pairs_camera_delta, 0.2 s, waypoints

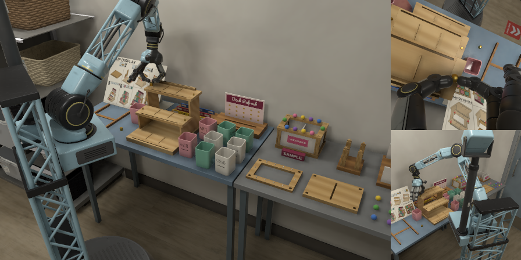R -241 -258 1925, -9 96 28, -98 -14 16, 8, tips 0 -18 157, 30 110 168, 0 13 159, -30 109 169. Base. Camera 1020, -3 -85 -52

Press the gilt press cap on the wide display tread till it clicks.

position x=+0 y=+5 z=+3 rotation rx=-0.1 ry=+0.0 rz=+0.0 grip=-3 thumb thumb_x=+0 thumb_y=+2 thumb_z=+0 index index_x=+0 index_y=+0 index_z=+0 middle middle_x=+0 middle_y=-2 middle_z=+0 ring ring_x=+0 ring_y=+2 ring_z=+0 | base forward=+0 left=+0 turn_left=+0.0
